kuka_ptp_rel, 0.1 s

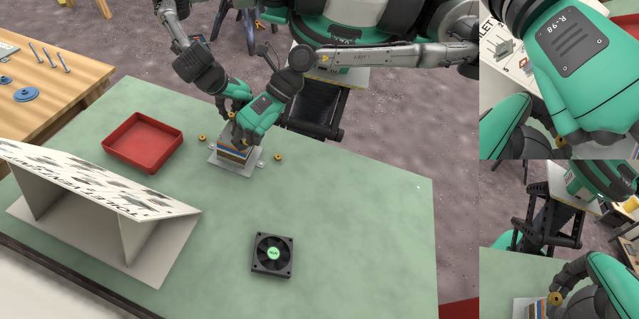R joints 87 62 -77 103 122 -102 -99, 390 -231 942, 0 0 -100, -81 59 0, 13, tips 15 33 124, 24 61 125, 6 61 126, -10 42 56, -22 42 51. L joints 113 7 -105 97 69 -55 65, 466 -163 942, 0 0 -100, -81 59 0, 14, tips 16 -33 124, 24 -60 126, 6 -62 126, -10 -42 56, -22 -41 51. Torso joints 225. Camera 878 -85 1421, -59 -13 -80, -30 95 7

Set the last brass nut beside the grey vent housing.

R: PTP_REL {A1 1.43, A2 3.03, A3 -1.18, A4 1.96, A5 1.18, A6 4.39, A7 4.83}
R: GRIP(0.0)
L: PTP_REL {A1 -0.66, A2 1.34, A3 0.76, A4 -0.91, A5 4.30, A6 3.20, A7 -10.69}
L: GRIP(0.4)
